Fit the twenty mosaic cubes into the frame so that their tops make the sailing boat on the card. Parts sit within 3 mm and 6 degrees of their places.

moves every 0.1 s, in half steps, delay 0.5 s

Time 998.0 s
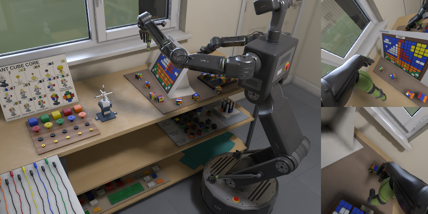C536 R578752741500600499443501582029t516517607i516577608m506544574r490541566l479539560e670697725 L487687669500600500498500400096t515512623i521394624m504394625r487393622l472396602e529670593

R502510499
hold
hold
R501514497502500499500
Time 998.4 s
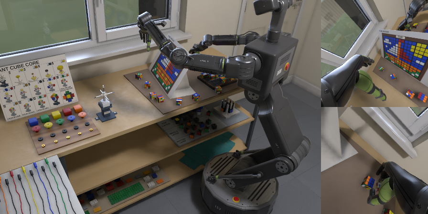C536 R568756756500600499440501580029t516517607i516577608m506544574r490541566l479539560e658697722 L487687669500600500498500400096t515512623i521394624m504394625r487393622l472396602e529670593

R501528497
R501526497
R502514499
R502506499500500500500
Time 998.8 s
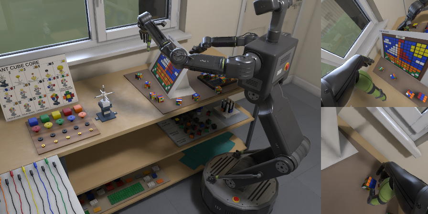C536 R568759757500600499440500580029t516517607i516577608m506544574r490541566l479539560e657699721 L487687669500600500498500400096t515512623i521394624m504394625r487393622l472396602e528671593

hold
hold
hold
hold
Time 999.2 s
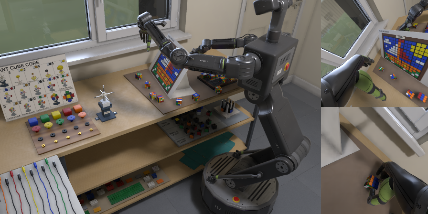C536 R567764757501600500440500580029t516517607i516577608m506544574r490541566l479539560e656701720 L487687669500600500498500400096t515512623i521394624m504394625r487393622l472396602e529671593

Rt501506500i501494500
Rt502513499i502488500
Rt501510500i501491500
Rt500501499i500499499m500500499l500500499
Rt500503498i500497497m500500497r500500498l500500497
Rt500507497i501493496r500500497l501500497
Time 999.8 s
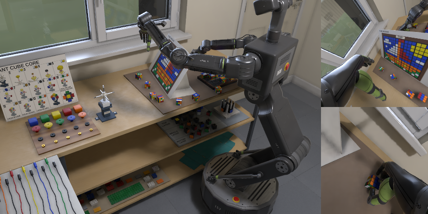C536 R567765757501600500440500580029t516517607i516577608m506544574r490541566l479539560e656701720 L487687669500600500498500400096t515512623i521394624m504394625r487393622l472396602e529670593

R501492497m500500497r500500497
R503466496t501510497i501490497m500500497r500500497l501501498
R504438498m500500497r500500497l501500498
R507422496500498500500m500500497r500500497l500500498e509464518
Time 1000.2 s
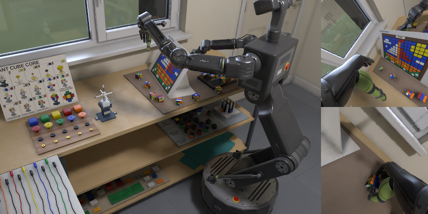C536 R567765757501600500440500580019t517524607i517571608m506544574r490541566l479539559e656701720 L487687669500600500498500400096t515512623i521394624m504394625r487393622l472396602e529670593

R514422488500490500500m500500497r500500497l500500498
R539442475500472500500
R565468456500454500500m500500497r500501497l500501498
R583482447500442500500
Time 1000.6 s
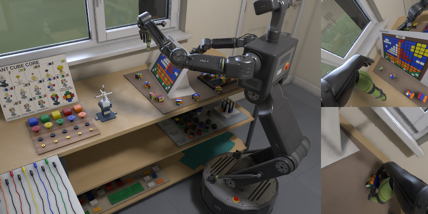C536 R567760757501600500440500580018t517524606i517570607m507544570r490541562l479540556e657700720 L487687669500600500498500400096t515512623i521394624m504394625r487393622l472396602e529671593

R591486441499434498500
R593490437497432499500m500501498r499501499l500501499
R593494437498432501500e601470494
R592498438498432501500
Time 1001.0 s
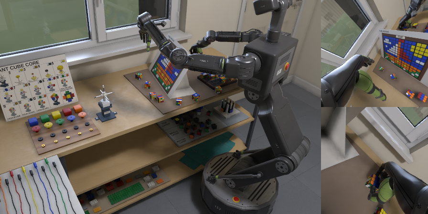C536 R573747753501600501429500571018t517524607i517570607m507544566r490541559l479540553e665693725 L487687669500600500498500400096t515512623i521394624m504394625r487393622l472396602e528670593

R590502439497432499500
R591508436497432499500
R590512439497434499500
R584514444499440498500
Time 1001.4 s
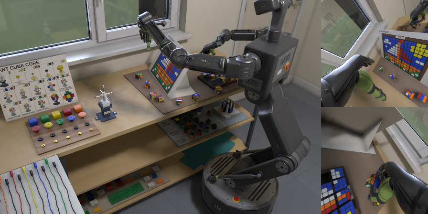C536 R593744740501600501404500529018t517524607i517570607m507544563r490542557l478541552e689690727 L488687669500600500498500400096t515512623i521394624m504394625r487393622l472396602e529670593

R571516451500448500500
R546518467498464501500
R521520484497482499500
R508514494
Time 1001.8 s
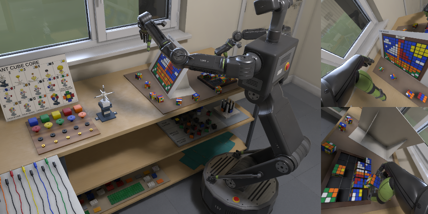C536 R613745727500600501402500479018t517524607i517570607m507545563r490542556l478541551e708684723 L488687669500600500498500400096t515512623i521394624m504394625r487393622l472396602e529670593

hold
hold
hold
hold
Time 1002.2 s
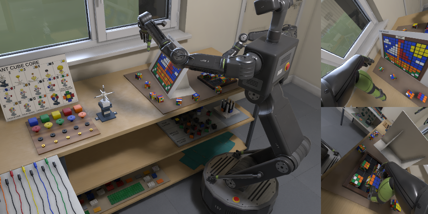C536 R626749718499600501415500448018t517524607i517570607m507545563r490542556l478541551e716682720 L488687669500600500498500400096t515512623i521394624m504394625r487393622l472396602e529670594

R500504500500498491500
R500514500501498484500
R499520498501500488500
R499524498
R501526497
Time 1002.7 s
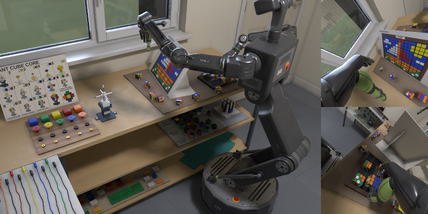C536 R626750718500600500415500447018t517524607i517570607m507545563r490542556l478541551e716682720 L488687669500600500498500400096t515512623i521394624m504394625r487393622l472396602e529670593

R504526498
R501522497
R499518498
R499512498
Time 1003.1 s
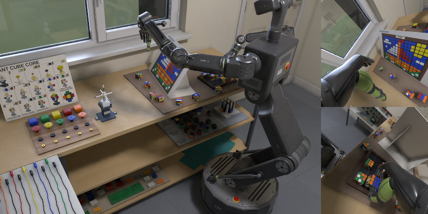C536 R626753718508600500416507447018t517524607i517570607m507545563r490542556l478541551e713684721 L487687669500600500498500400096t515512623i521394624m504394625r487393622l472396602e529670594

R501506497
hold
hold
hold
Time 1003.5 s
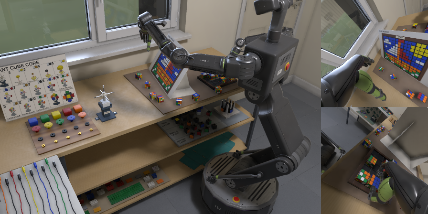C536 R627759718508600500416507447018t517524607i517569607m507545563r490542556l478541551e712686721 L488687669500600500498500400096t515512623i521394624m504394625r487393622l472396602e529670593

hold
hold
hold
hold
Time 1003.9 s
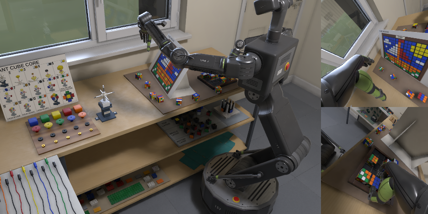C536 R627762718508600500416507447018t517524607i517569607m507545563r490542556l478541551e711687721 L488687669500600500498500400096t515512623i521394624m504394625r487393622l472396602e529670593

Rt500505498i501496499
Rt500501500i500499500
Rt500498500i500502500
Rt499496500i499504500
Rt497492501i499507500m500499503r500499502l500499501
Rt499494500i499506500m500499506r501497503l500499504
Rm500500506r500499506l500499503
Rm500500506r500500504l501498503
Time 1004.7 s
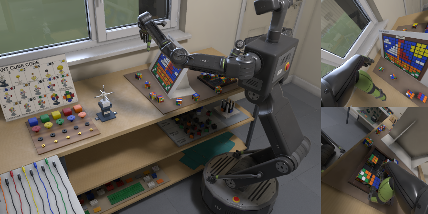C536 R627761718508600500416507447019t517524607i517570607m507545563r490542556l478541551e711687721 L488687669500600500498500400096t515512623i521394624m504394625r487393622l472396602e529670593

Rm500500505r500500503l501499504
Rm500500504r500500502l501499504
R499484498r500500502l500500503
R498464501r500500502
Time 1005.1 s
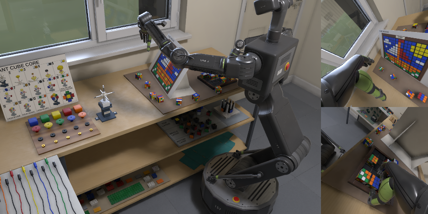C536 R627761718508600500416507447029t515516607i516577607m507544567r490540559l478540554e711687721 L487687669500600500498500400096t515512623i521394624m504394625r487393622l472396602e529670593

R490454515m500500501r500500502e492486506
R479460536501504502500e481490510
R466470559500506504500
R455480574500506504500
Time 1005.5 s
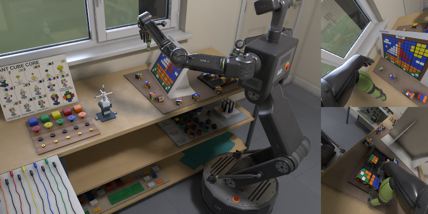C536 R627761718508600500416507447030t516516607i516577607m507544573r490540563l479539558e711687721 L487687669500600500498500400096t515512623i521394624m504394625r487393622l472396602e529670593

R450488581500508504500
R450494585501508506500
R450500585501508506500
R449504584501508506500
